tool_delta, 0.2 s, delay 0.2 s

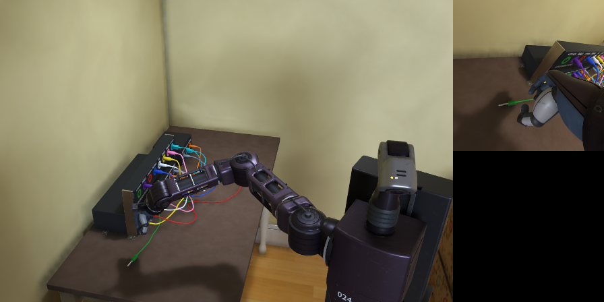R -274 917 1114, -19 96 -23, -47 11 87, 13, tips 14 21 90, 14 58 91, 5 36 62, -8 34 56, -18 33 50. Base. Camera 1054, 1 48 88, 100 -1 0

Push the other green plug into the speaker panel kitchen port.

R486525533515491461501t500500500i500501500m500500500r500500500l500500499 B500500500
